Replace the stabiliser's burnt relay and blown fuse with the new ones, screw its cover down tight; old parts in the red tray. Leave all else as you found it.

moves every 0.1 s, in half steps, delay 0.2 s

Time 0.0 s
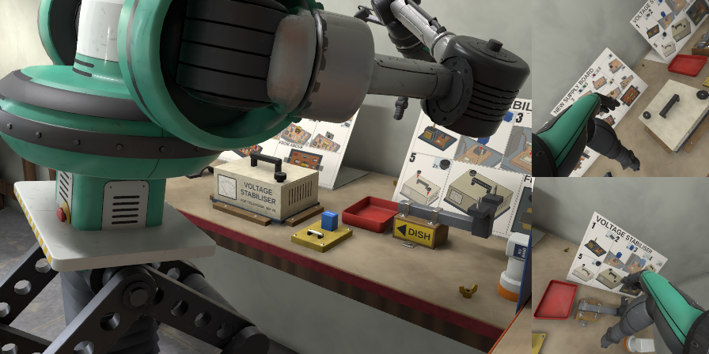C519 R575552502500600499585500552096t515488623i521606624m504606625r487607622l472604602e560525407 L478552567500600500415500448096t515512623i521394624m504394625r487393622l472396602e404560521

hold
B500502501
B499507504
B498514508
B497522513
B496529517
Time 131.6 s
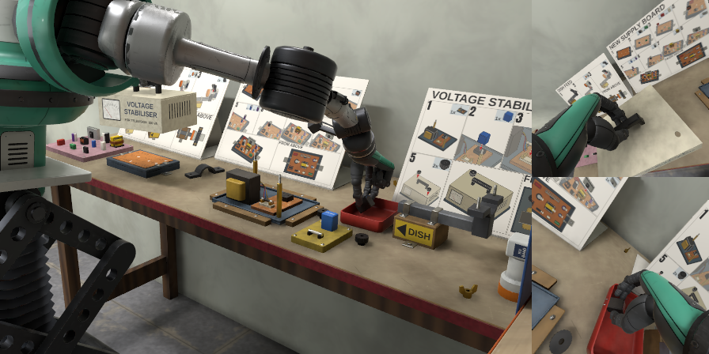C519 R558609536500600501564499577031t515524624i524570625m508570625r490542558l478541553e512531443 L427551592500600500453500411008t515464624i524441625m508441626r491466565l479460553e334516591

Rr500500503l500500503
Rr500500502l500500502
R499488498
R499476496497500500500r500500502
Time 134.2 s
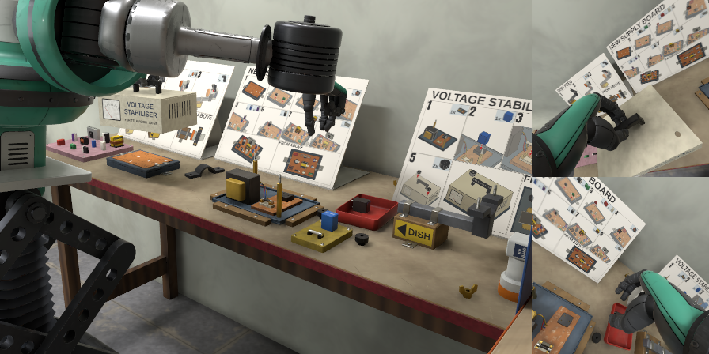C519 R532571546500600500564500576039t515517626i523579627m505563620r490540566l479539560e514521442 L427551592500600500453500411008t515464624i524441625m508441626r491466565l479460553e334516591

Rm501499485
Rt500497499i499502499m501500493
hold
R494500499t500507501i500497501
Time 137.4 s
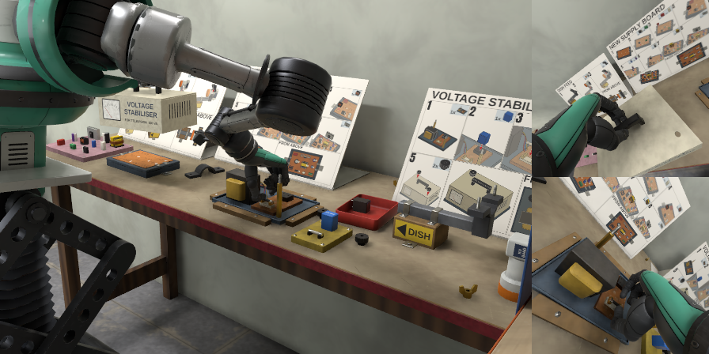C519 R505612537520598492565493576007t518531606i518563607m506543574r490540566l478539560e511537448 L427551592500600500453500411008t515464624i524441625m508441626r491466565l479460553e334516591

R500502500
hold
hold
Rt500504500i500496500
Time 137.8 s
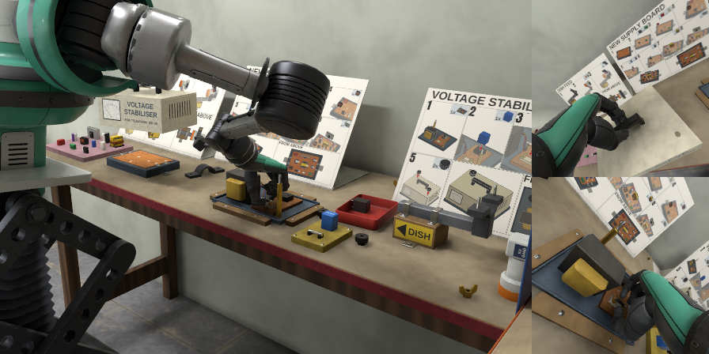C519 R505614537520598492565493576007t518531606i518563607m506543574r490540566l478539560e511538448 L427551592500600500453500411008t515464624i524441625m508441626r491466565l479460553e334516591

Rt500505500
Ri500495500
Ri501495500
Rt500501500i501495500
Rt500501500i501495500
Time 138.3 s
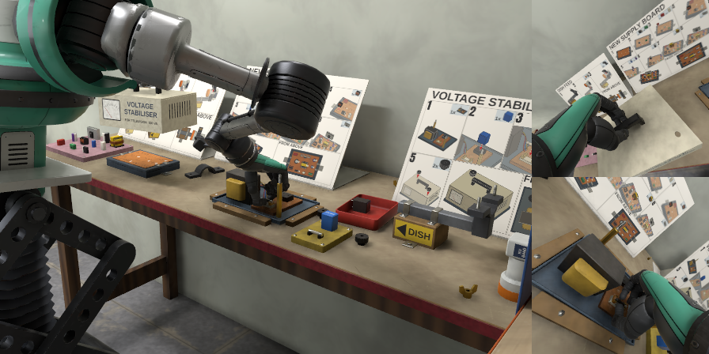C519 R505614537520598492565493576001t518535606i518559608m506543574r490540566l478539560e511538448 L427551592500600500453500411008t515464624i524441625m508441626r491466565l479460553e334516591

Rt500502500i499500500
Rt500499499i500499499
Rt500502498i500496498m500500499r500500499l501500499
Rt501505496i502493496m500500497r500500497l501500497
Rt501507496i502492495
Rm500500497r500500497l501500497
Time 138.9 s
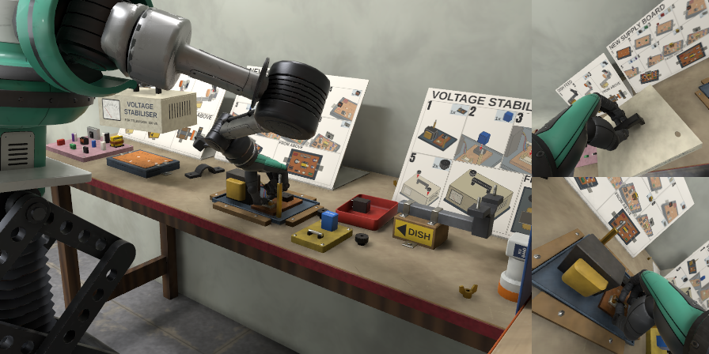C519 R505614537520598492565493576000t518536606i519555608m506543574r490540566l478539560e511538448 L427551592500600500453500411008t515464624i524441625m508441626r491466565l479460553e334516591

Rt501507497i501492496m500500497r500500497l501501497
Rm500500497r500500497
Rm500500497r500500497l500500498
Rm500500497r500500497l500500498
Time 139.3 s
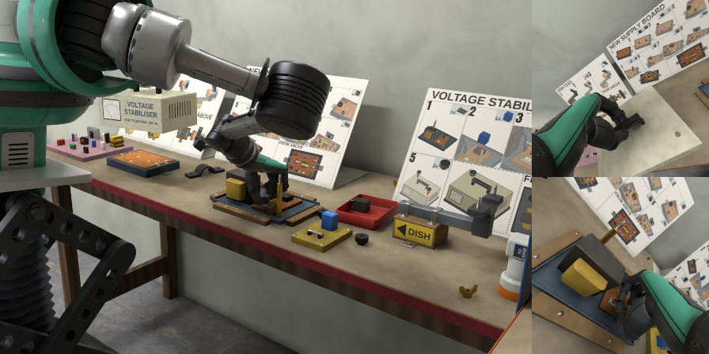C519 R505614537520598492565493576000t518538605i520553607m506543570r490540562l479539556e511538448 L428551592500600500453500411008t515464624i524441625m508441626r491466565l479460553e334516591

R497498500
Rm500500497r500501498l500501498
R497496500
R497494500
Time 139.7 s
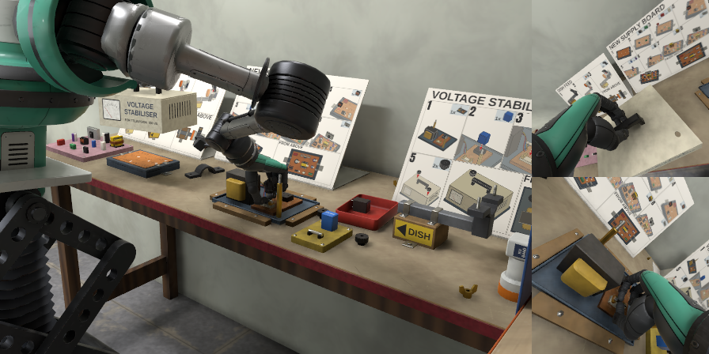C519 R505614537520598492565493576000t518538605i521553608m506543567r490540559l479540553e511538448 L428551592500600500453500411008t515464624i524441625m508441626r491466565l479460553e334516591

Rm500501498r499501499l500501499
R497492500
R497490500
R498490501m500501499r500501499l500501499
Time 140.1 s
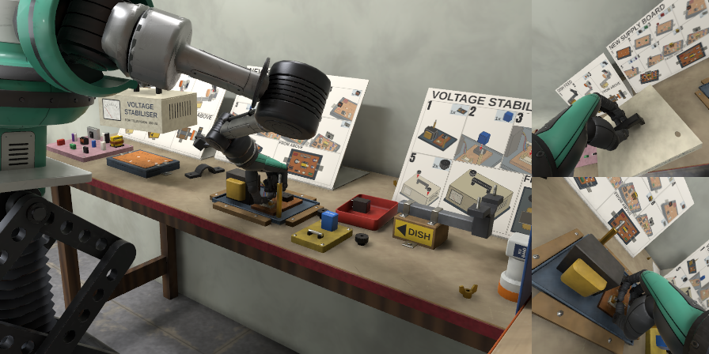C519 R505614536520598492565493576000t518538605i521553608m507544564r490541558l479541552e511538448 L428551592500600500453500411008t515464624i524441625m508441626r491466565l479460553e334516591

R498488501
R497486500t501508496i499490494r500501499
R497484500
R499488498
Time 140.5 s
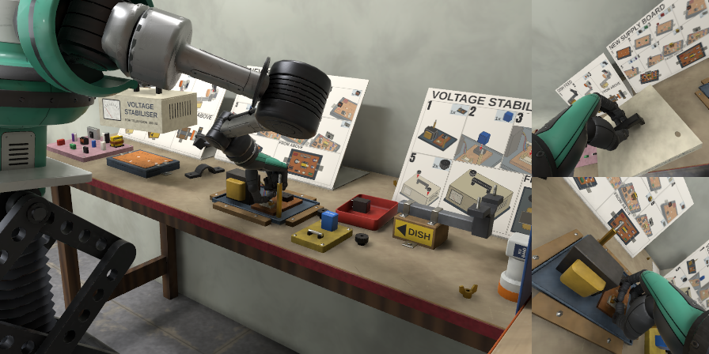C519 R505613536520598491565493576000t518538606i521553608m506545563r490542556l478542551e511537448 L428551592500600500453500411008t515464624i524441625m508441626r491466565l479460553e334516591

R499486498
R500486500
R502484499
R502486499
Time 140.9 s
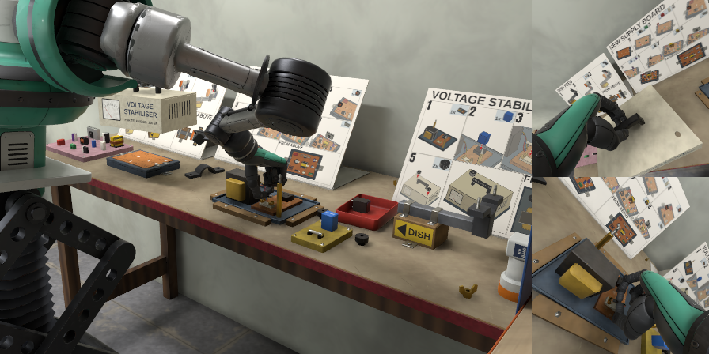C519 R504610537520598492565493576000t518538606i523552608m506545562r490542556l478542551e511536448 L427551592500600500453500411008t515464624i524441625m508441626r491466565l479460553e334516591

R502490499
hold
R500498500
hold
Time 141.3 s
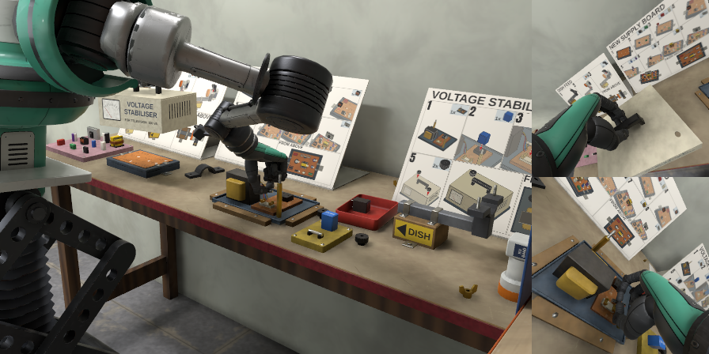C519 R505608537520598492565493576000t518538606i523552608m506545562r490542556l478542551e511535447 L427551592500600500453500411008t515464624i524441625m508441626r491466565l479460553e334516591

Rt503508496i498491494r500501500
hold
R497498500
hold
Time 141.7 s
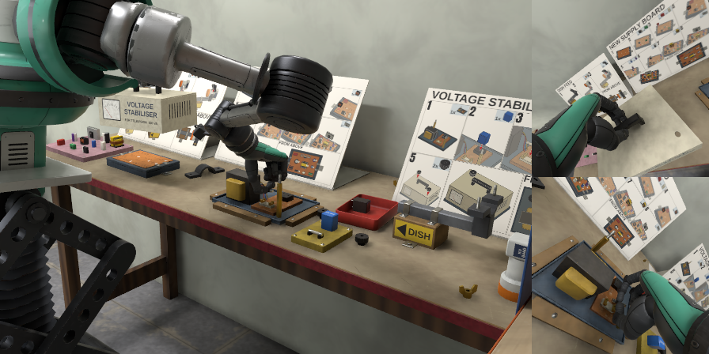C519 R505608537520598492565493576000t518538606i521552608m506545562r490543556l478542551e511535447 L427551592500600500453500411008t515464624i524441625m508441626r491466565l479460553e334516591

Rt502509495i501492495
R500500500
hold
hold
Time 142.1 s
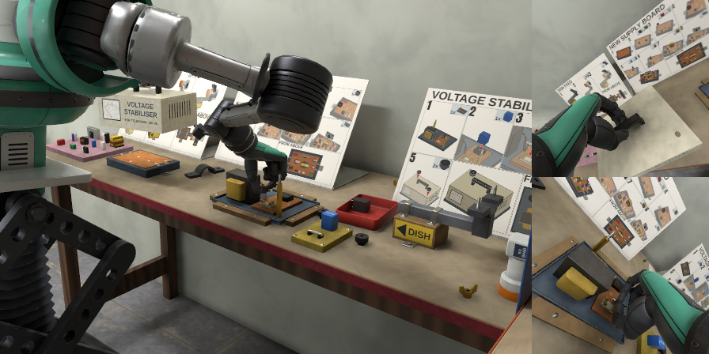C519 R504608537520598492565493576000t519538606i520553608m506545562r490543556l478542551e511535447 L427551592500600500453500411008t515464624i524441625m508441626r491466565l479460553e334516591

R500484500t502507496e503488500
R500464500i500493495e506480498
R500436500i499493496e507472493
R500414497t501506497e508468487
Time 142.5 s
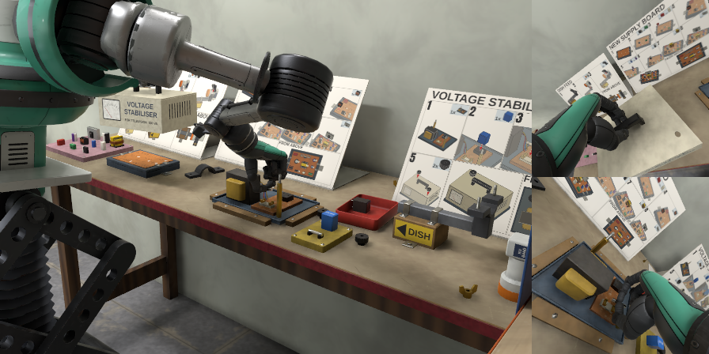C519 R505606537520598492565493576000t519538606i521552608m506545562r490543556l478542551e512535447 L428551592500600500453500411008t515464624i524441625m508441626r491466565l479460553e334516591

R502396499i499494496e508462487
R503392498i501495497e508460487
R527404496498500501500
R560426494499500506500
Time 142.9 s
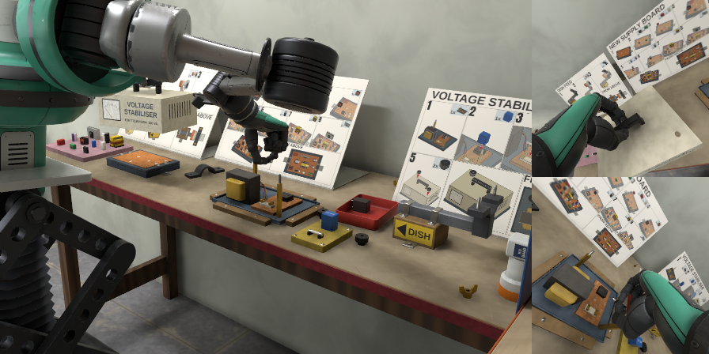C519 R505588537520598492565493576000t519537606i519553608m507545562r490543556l478542551e513528445 L427551592500600500453500411008t515464624i524441625m508441626r491466565l479460553e334516591

R590458492500500507500
R606482491500500507500
R613496490502500506500
R613498490503500508500
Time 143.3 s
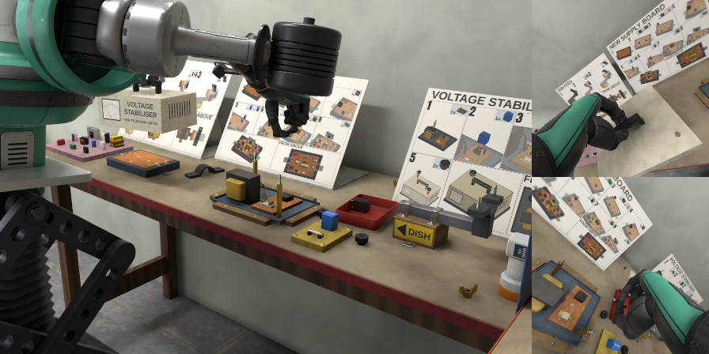C519 R518575536517598492565495576000t519537606i519553608m507545562r490543556l478542551e514522439 L427551592500600500453500411008t515464624i524441625m508441626r491466565l479460553e334516591

R612498491503500508500
R612500491503500508500
R609510491502500506500e502494506
R605522492502500506500
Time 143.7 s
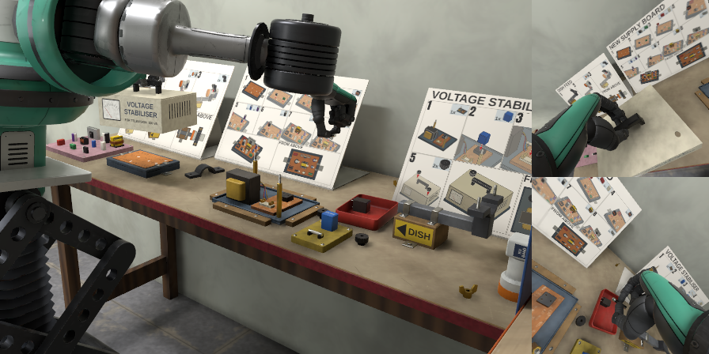C519 R541575534511599493565498576000t519537606i519553608m507545562r490543556l478542551e513520434 L427551592500600500453500411008t515464624i524441625m508441626r491466565l479460553e334516591

R579550493501500504500
R547582496
R516602498501498502500
R503604500
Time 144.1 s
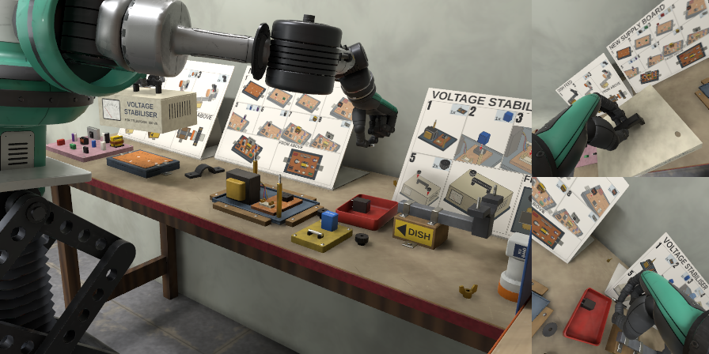C519 R559582533506600494565500576000t519537606i519553608m507545562r490543556l478542551e513521437 L428551592500600500453500411008t515464624i524441625m508441626r491466565l479460553e334516591

R497586500
R497562500t500506497
R497532500
R497512500
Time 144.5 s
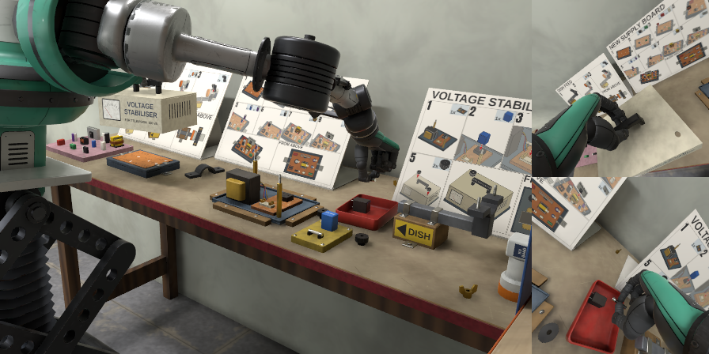C519 R561601533506600494565501576000t519537606i519553608m507545562r490543556l478542551e513527441 L428551592500600500453500411008t515464624i524441625m508441626r491466565l479460553e334516591

hold
R499500498
hold
R503508493
R510520486
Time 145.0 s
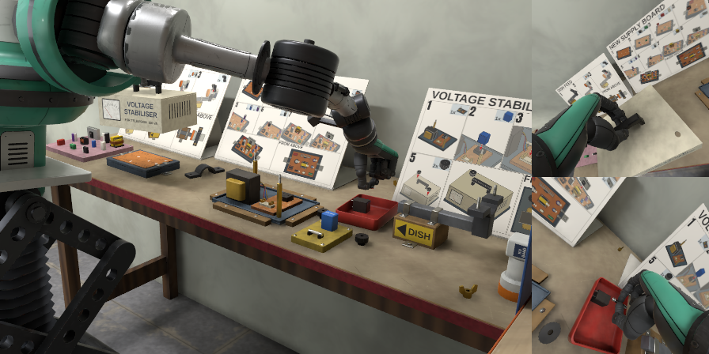C519 R561603532506600494565500576000t519537606i519553608m507545562r490543556l478542551e513529441 L427551592500600500453500411008t515464624i524441625m508441626r491466565l479460553e334516591

R517536476e499504498
R520550469500502497500e499508498
R514554475
R505550487500500500500
